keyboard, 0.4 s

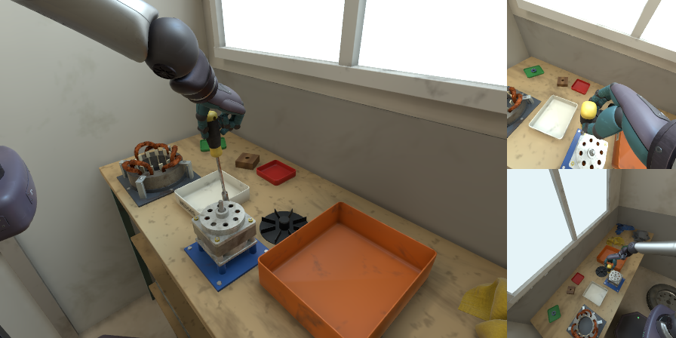R -97 236 568, -27 91 31, 75 0 67, 26, tips 13 24 126, 23 65 124, 4 65 125, -10 40 66, -22 39 59. Base. Camera 1360, -3 51 86, 100 5 0

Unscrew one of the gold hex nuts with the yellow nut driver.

> w1 k1 q16 x15
